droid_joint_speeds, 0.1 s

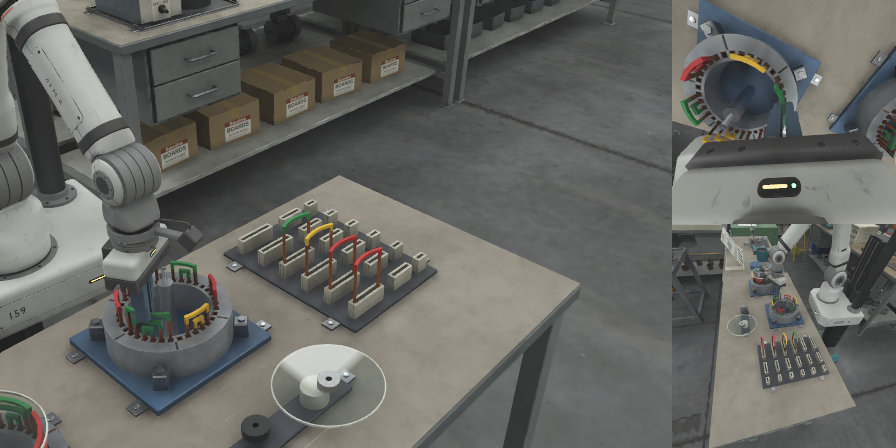R joints -8 10 127 -1 43 -26, 447 51 974, 1 -1 -100, 57 -82 1, 4. Torso joints 485. Camera 1246 -345 1675, -60 59 -54, 68 73 3

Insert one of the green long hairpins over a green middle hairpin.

[0.00, 0.00, 0.00, 0.00, 0.00, 0.00, 1.00, 0.000]
